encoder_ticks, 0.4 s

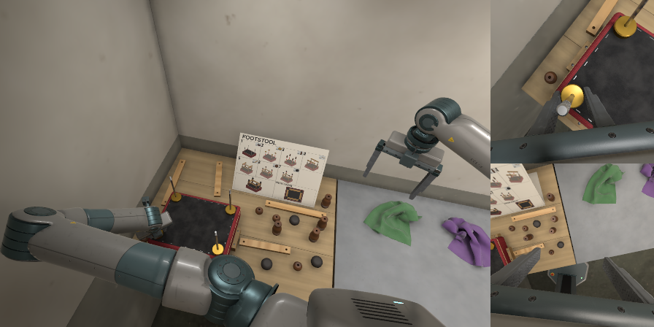R joints 113 9 -90 79 -68 97 -109, 603 32 516, 0 0 -100, 0 -100 0, 128. L joints 66 117 -116 124 -139 44 100, 174 691 117, 13 30 -95, 92 -40 0, 47. Torso joints 839. Base. Camera -55 121 1176, 54 35 -76, 57 -82 3
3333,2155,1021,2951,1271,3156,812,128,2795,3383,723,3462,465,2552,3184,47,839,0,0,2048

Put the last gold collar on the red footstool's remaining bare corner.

3333,2154,1021,2951,1271,3156,812,128,2808,3365,690,3446,440,2542,3205,60,839,0,0,2048
